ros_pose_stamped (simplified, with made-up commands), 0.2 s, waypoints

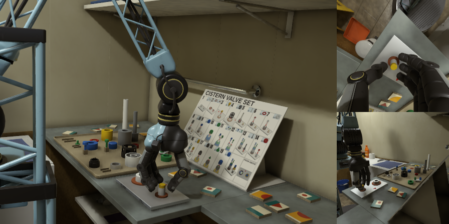R 56 -484 55, 5 0 -100, 71 71 3, 30, tips 0 -26 176, 30 22 177, 0 27 178, -30 22 177. Base. Camera -818 -86 447, 89 -41 -19, -40 -91 6
pose: {position: {x: 0.0557, y: -0.4844, z: 0.0546}, orientation: {x: 0.383, y: 0.923, z: 0.008, w: 0.022}}
gripper: {position: 0.0303}
thumb: {thumb_x: 0.0000, thumb_y: -0.0263, thumb_z: 0.1759}
index: {index_x: 0.0303, index_y: 0.0223, index_z: 0.1772}
middle: {middle_x: 0.0000, middle_y: 0.0274, middle_z: 0.1783}
ring: {ring_x: -0.0303, ring_y: 0.0225, ring_z: 0.1772}
base: {forward: 0.0000, left: 0.0000, turn_left: 0.000}

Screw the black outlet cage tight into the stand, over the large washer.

pose: {position: {x: 0.0558, y: -0.4844, z: 0.0546}, orientation: {x: 0.383, y: 0.923, z: 0.008, w: 0.022}}
gripper: {position: 0.0300}
thumb: {thumb_x: 0.0000, thumb_y: -0.0278, thumb_z: 0.1759}
index: {index_x: 0.0303, index_y: 0.0249, index_z: 0.1774}
middle: {middle_x: 0.0000, middle_y: 0.0254, middle_z: 0.1784}
ring: {ring_x: -0.0303, ring_y: 0.0252, ring_z: 0.1774}
